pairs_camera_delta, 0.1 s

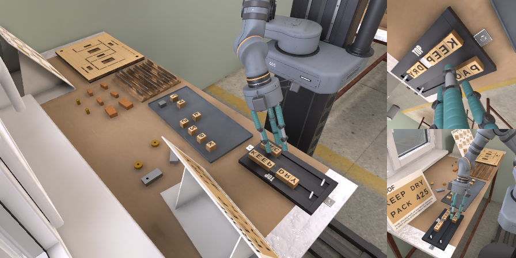R 249 47 837, 34 87 35, -59 -10 80, 39. Base. Camera 1474, -3 -73 -69

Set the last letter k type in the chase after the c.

position x=-42 y=-12 z=+0 rotation rx=+0.0 ry=+0.7 rz=+0.7 grip=+3 | base forward=+0 left=+0 turn_left=+0.0
